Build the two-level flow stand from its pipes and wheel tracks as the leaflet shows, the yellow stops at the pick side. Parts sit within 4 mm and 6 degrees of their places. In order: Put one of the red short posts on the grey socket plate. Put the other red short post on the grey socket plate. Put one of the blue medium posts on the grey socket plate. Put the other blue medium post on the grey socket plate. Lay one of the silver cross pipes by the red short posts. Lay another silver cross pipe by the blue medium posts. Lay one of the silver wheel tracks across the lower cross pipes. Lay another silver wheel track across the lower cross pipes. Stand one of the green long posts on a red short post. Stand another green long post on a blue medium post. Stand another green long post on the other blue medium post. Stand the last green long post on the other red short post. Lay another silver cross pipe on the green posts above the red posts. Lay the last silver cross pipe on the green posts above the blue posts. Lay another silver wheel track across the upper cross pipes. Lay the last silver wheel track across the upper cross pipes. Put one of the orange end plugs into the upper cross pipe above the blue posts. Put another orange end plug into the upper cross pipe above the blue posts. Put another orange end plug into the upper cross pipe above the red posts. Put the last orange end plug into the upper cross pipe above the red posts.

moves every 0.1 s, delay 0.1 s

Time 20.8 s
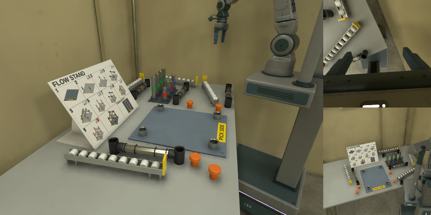C524 R600541603500600499563500578110e646440541

hold
R500497500
R500490500e500491500
R500481500e500482500
R500475500e500476500
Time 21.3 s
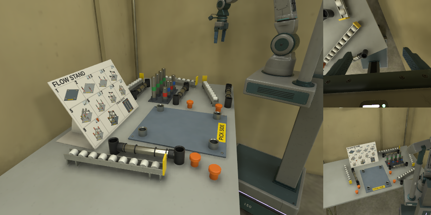C524 R600537603500600499563500578110e646436541

R500475500e501477499
R500478500e500478500
R500485500e498481502
hold
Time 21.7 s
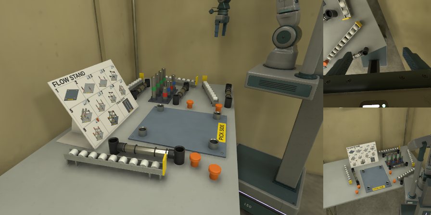C524 R600528603500600499563500577110e646428541

hold
hold
hold
hold
R495503497500499500460
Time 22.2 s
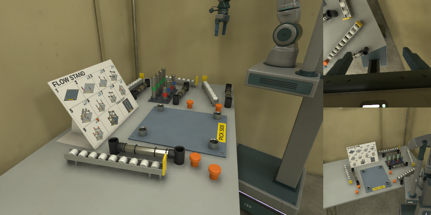C524 R600528603500600499563500577110e645427541

R488508493500498500460
R476516486500497500460
R465524480500496500473
R455531474500495500500
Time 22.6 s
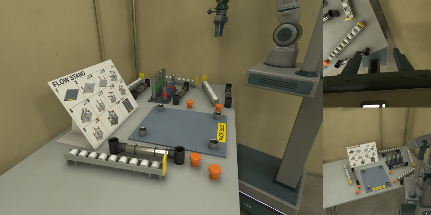C524 R594532600500600499561500579054e641428543

R449535471500494500500
R446536469500493501500
R446536469500493501500
R447536469500493501500
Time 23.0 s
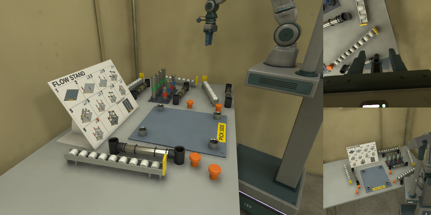C524 R573546588501600499554500584050e626434546

R447536469500493500500
R447536469500493500500
R446536469501493501500
R446536469501493501500
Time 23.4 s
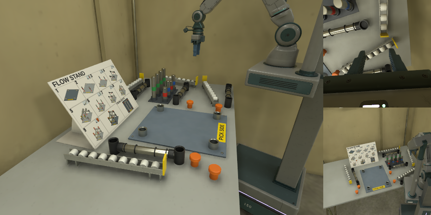C524 R552561576501600499546500589050e609445547

R447536469500493501500
R447536469500494501500
R448536470500494501500
R452533472500494501500
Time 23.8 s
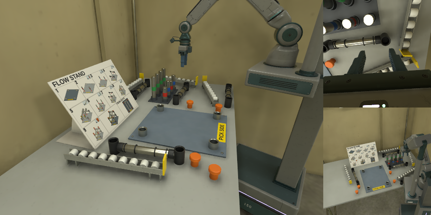C524 R531575564501600500538500593050e592460544

R458528476500494501500
R469520483500496501500
R481512489
R491505496500499501500
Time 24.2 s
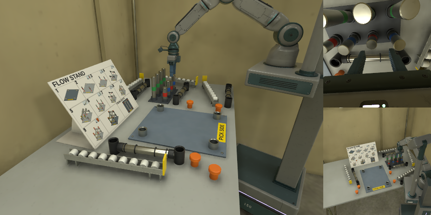C524 R516586555501600500531500595050e583473541

hold
hold
hold
hold
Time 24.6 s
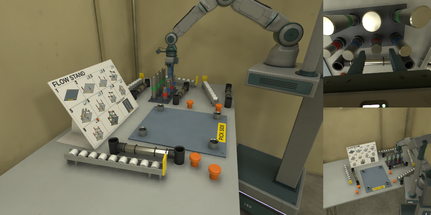C524 R514587554500600500530500595050e582473541

R501507499500500499500
R502517498
R501530498
R500536500
R500533500
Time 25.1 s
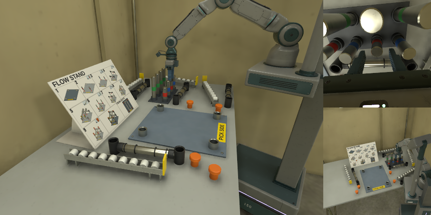C524 R515595554501600500530500595050e579480541

R500522500
R500510500
hold
R500500500
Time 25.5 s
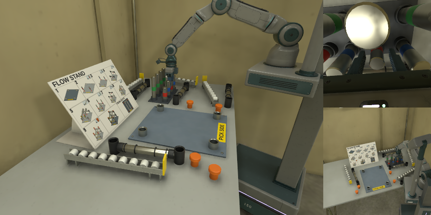C524 R515603554501600500530500595050e578484542

R501500500500500500460
R501500500500500500460
R500500500500500500470
hold
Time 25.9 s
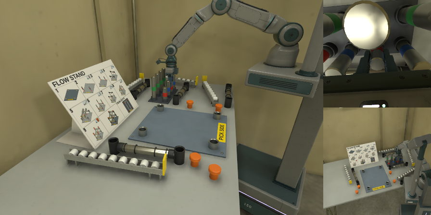C524 R515603554501600500530500595027e578484542

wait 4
R500492500
R501483499
R503472496500499500500
R508467488500497500500
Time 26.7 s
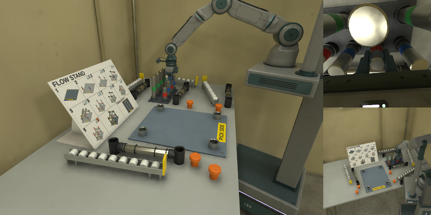C524 R515599554501600500530500595027e579479541

R517468472500493500500
R527476456500489500500
R535486445500486500500
R538492440500484500500
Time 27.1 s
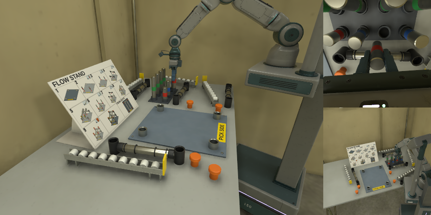C524 R522588541500600500519500598027e586465534

R539498438500484499500
R539500438500484499500
R539502438500484500500
R539503438500484500500
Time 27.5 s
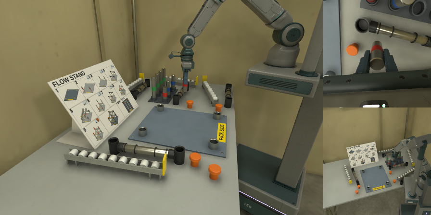C524 R538587516500600500497500600027e591457521

R539503437500484500500
R539503437500484500500
R539502438499484500500
R539502439500485500500
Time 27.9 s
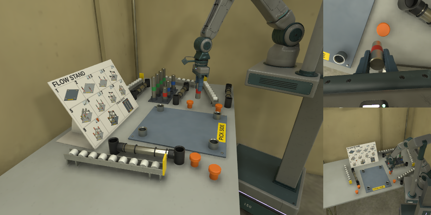C524 R553588491500600500475500597027e596453506

R535502445500486500500
R530502452500488499500
R521502466499491499500
R513501479500494500500
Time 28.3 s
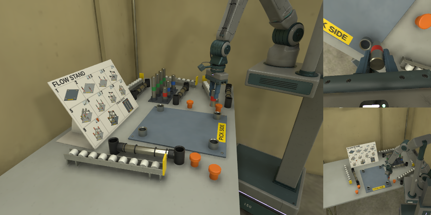C524 R566589470500600500458500591027e600452494

R507500490
R503499496500499500500
hold
R499500501
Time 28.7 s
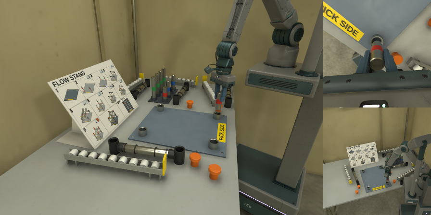C524 R569589466500600500454500589027e601452492

hold
R500503500
R501509500
R501515500
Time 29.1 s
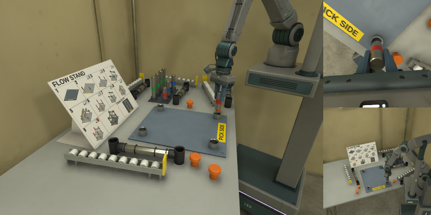C524 R569590466500600500454500589027e600453491

R501518500
R500519500
R500520501
R500519501
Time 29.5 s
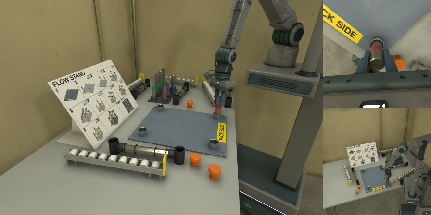C524 R569597466500600500454500589027e597459488

R500515500
R500509500
hold
hold
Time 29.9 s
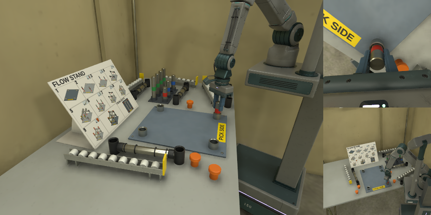C524 R569602466500600500454500589027e595461487

R500504500500500499523
hold
hold
hold
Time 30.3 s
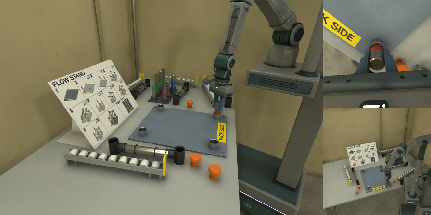C524 R569602466501600500454500589027e595462487

hold
hold
hold
hold
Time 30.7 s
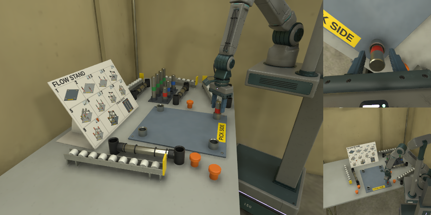C524 R569603466501600500454500589050e594462487

R501498500
R500493500
R500485500
R500472501
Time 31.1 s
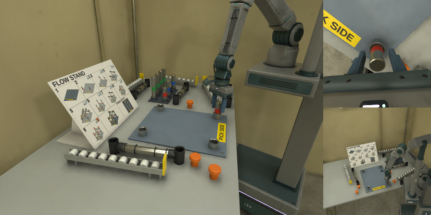C524 R569601466501600500454500589050e595460488

R499464502500501500500
R492462508500503500500
R483468516500506500500
R467477528500511500500
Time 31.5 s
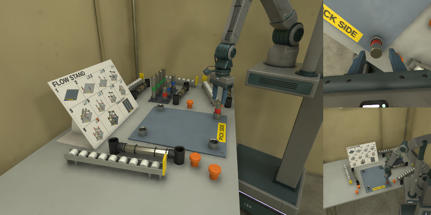C524 R567588468500600500457500590050e601451495

R456485537500515500500
R449493544500518500500
R448498545500518500500
R448501545500518500500
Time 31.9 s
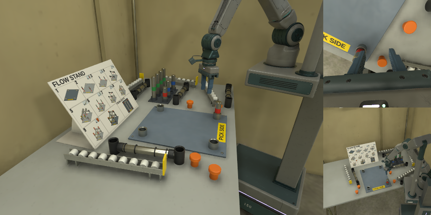C524 R550582483500600500476500597050e596453506

R447503545500518500500
R447505546501518501500
R447505546501518501500
R448505545500518501500
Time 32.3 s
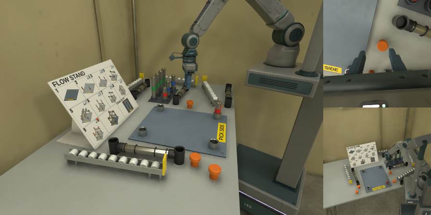C524 R529584501500600500501500600050e587462514

R449504544500517501500
R455504539500515500500
R462503532500513500500
R474502522500509501500
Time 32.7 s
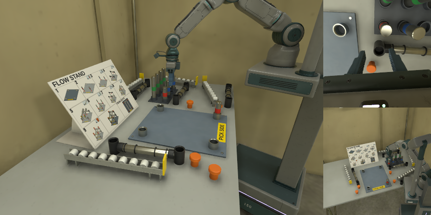C524 R509585518501600500524500597050e579475521

R484501515500506501500
R493500507
hold
hold
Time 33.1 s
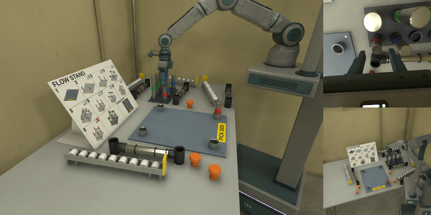C524 R503586523500600500531500595050e577479523

R500500499
hold
R501503500
R503507500
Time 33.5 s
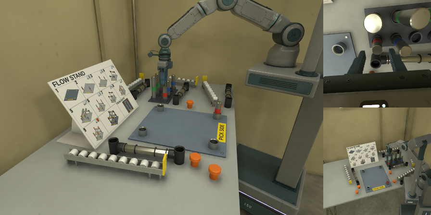C524 R503586523500600500531500595050e577479523

R504515499
R503524499500500499500
R501530499
R500530500
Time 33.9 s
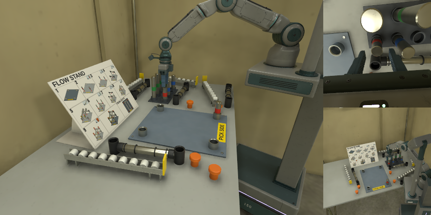C524 R504593523501600500531500595050e575484522

R501525500
R501518500
R499509500
R500504500
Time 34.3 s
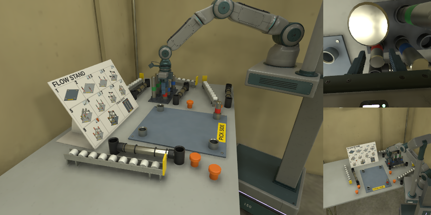C524 R505602523501600500531500595050e573489522

hold
R501500500500500500460
R500499500500500500460
R500499500500500500460
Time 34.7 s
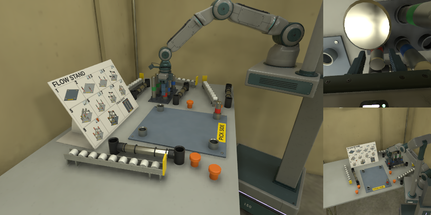C524 R505603523501600500531500595029e573489522

R500499500500500500490
R500499500500500500490
R500500501500500500490
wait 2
R500499500
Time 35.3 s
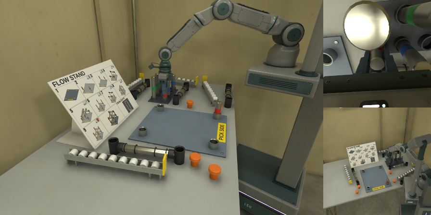C524 R504603523501600500531500595027e573489522

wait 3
R500493500
R500485499
R502474496500499500500
R505468490500497500500
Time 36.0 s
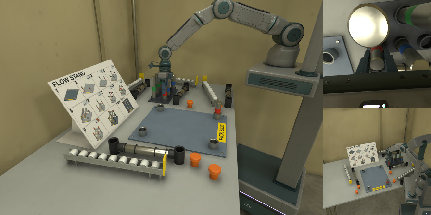C524 R504599523501600500531500595027e574486522

R510468474500493500500
R517474457500489500500
R522484443500486500500
R524490437500484500500
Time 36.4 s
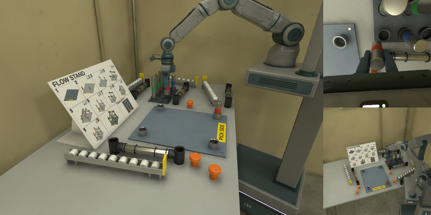C524 R509588510501600500520500598027e579474515

R526496435499483500500
R526499435500483500500
R526501435500483500500
R525502434500483500500
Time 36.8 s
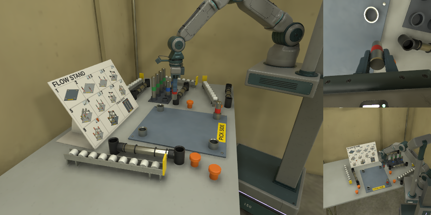C524 R519586484500600500497500600027e583470502

R525502435499483500500
R526502435500483500500
R526502435500483500500
R526502434500484500500
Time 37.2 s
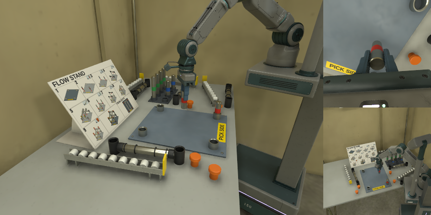C524 R529587458500600500473500596027e587471489

R526502435500484500500
R526502435500483500500
R526501434500483500500
R525502436499483500500
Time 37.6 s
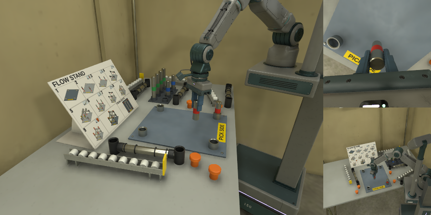C524 R539588432500600501452500588027e591476476

R522501443499485500500
R519501453500488500500
R513500466500491501500
R509501479500494501500
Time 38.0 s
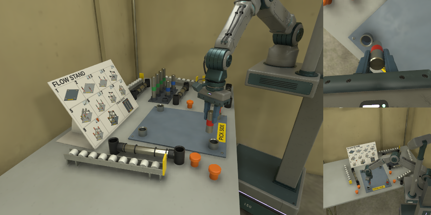C524 R547589410501600501436500577027e595482466

R504500491
hold
hold
R500499500
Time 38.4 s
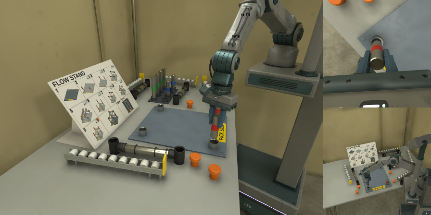C524 R549589406500600500433499574027e595483464

hold
R501503500500500499500
R503509501
R503516502
R502519502
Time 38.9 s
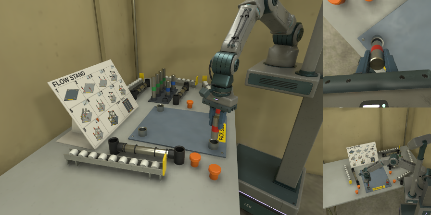C524 R549592407501600500433500574027e595485464

R501521501
R500521500
R500519500
R500515500
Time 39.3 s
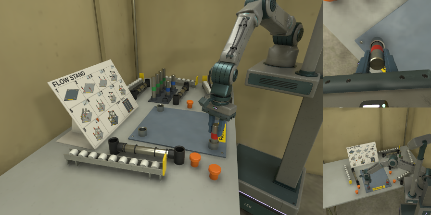C524 R549601407501600500433500574027e594490462

R500509500
hold
hold
R500505500500500499523
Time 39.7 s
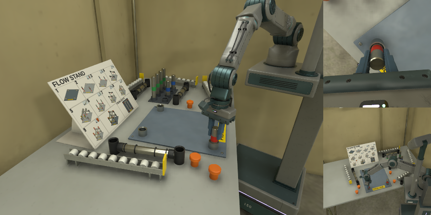C524 R549602407500600501433500574027e593491462

hold
hold
R500500500
R501497501
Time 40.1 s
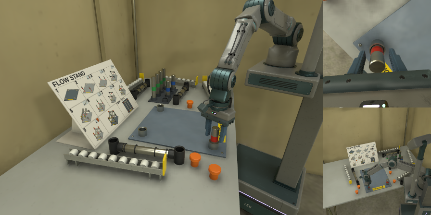C524 R549603407501600501433500574050e593492462

R500492501
R500484500
R500470500
R500461503
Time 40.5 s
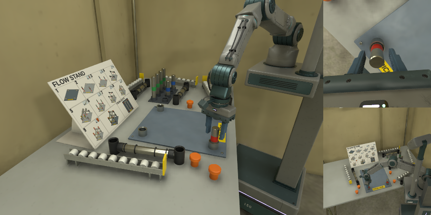C524 R550597407501600500433500574050e594488463

R497460515500503501500
R494466531500506500500
R490474549500509500500
R487482562500511500500
